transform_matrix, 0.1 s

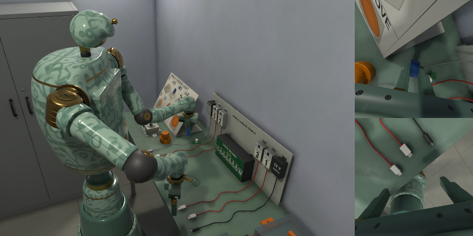R 382 -154 897, 0 0 -100, 0 -100 0, 110. L 408 458 876, 4 25 -97, 99 -13 0, 18. Base. Camera 450 -973 1780, -7 86 -50, 100 9 1
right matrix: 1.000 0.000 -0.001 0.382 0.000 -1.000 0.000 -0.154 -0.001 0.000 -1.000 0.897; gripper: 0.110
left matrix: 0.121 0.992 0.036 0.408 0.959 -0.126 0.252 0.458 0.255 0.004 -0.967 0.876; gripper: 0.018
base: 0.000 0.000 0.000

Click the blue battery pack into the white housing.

left matrix: 0.389 0.915 0.105 0.385 0.885 -0.403 0.232 0.446 0.255 0.003 -0.967 0.897; gripper: 0.000
